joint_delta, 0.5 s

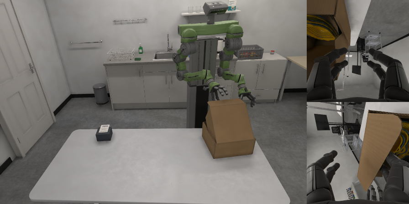R joints -25 -52 57 108 152 62 -4, 489 -56 377, 86 21 -47, -46 -12 -88, 100, tips 19 -58 147, 18 58 146, -18 57 147, -18 -58 147. L joints 1 -40 20 125 19 -61 -78, 453 195 268, 80 -2 -60, 4 100 1, 52, tips 18 34 147, 18 -34 147, -18 -34 146, -18 34 147. Torso joints 839. Base. Camera 1771 -675 1102, -88 7 -47, 12 99 -6

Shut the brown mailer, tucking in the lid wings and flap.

R527548573452505616416499t500500500i500499500m500500500r500500500 L500499500501500500500501t500500500i500500500m500500500 B500500500
